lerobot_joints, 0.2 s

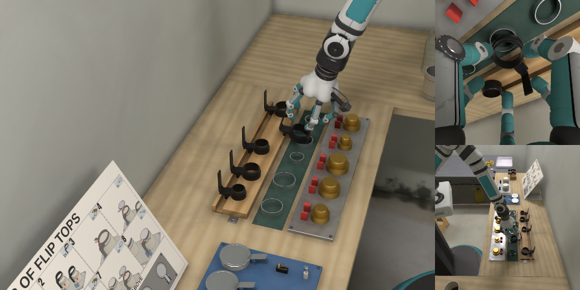R joints 28 37 119 -7 7 -2, 515 -245 897, 25 -15 -96, 91 -30 28, 67, tips 0 -41 146, 40 -13 146, 25 34 146, -25 34 146, -40 -13 146. Torso joints 769. Camera 690 1138 1834, 4 -80 -60, -100 -2 -4
{"j1.pos": 28.0, "j2.pos": 37.3, "j3.pos": 119.0, "j4.pos": -7.4, "j5.pos": 6.7, "j6.pos": -2.1, "grip.pos": 43, "thumb_x.pos": 0.0, "thumb_y.pos": -41.4, "thumb_z.pos": 146.4, "index_x.pos": 39.9, "index_y.pos": -13.1, "index_z.pos": 146.0, "middle_x.pos": 24.7, "middle_y.pos": 33.7, "middle_z.pos": 146.1, "ring_x.pos": -24.6, "ring_y.pos": 33.9, "ring_z.pos": 146.3, "little_x.pos": -39.7, "little_y.pos": -12.7, "little_z.pos": 146.4, "t1.pos": 769.0}

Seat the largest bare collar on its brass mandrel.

{"j1.pos": 27.8, "j2.pos": 41.4, "j3.pos": 116.8, "j4.pos": -12.0, "j5.pos": 4.8, "j6.pos": 2.4, "grip.pos": 39, "thumb_x.pos": 0.0, "thumb_y.pos": -40.4, "thumb_z.pos": 146.4, "index_x.pos": 38.9, "index_y.pos": -12.1, "index_z.pos": 146.1, "middle_x.pos": 23.7, "middle_y.pos": 32.7, "middle_z.pos": 146.1, "ring_x.pos": -23.6, "ring_y.pos": 32.9, "ring_z.pos": 146.3, "little_x.pos": -38.7, "little_y.pos": -12.7, "little_z.pos": 146.4, "t1.pos": 769.0}
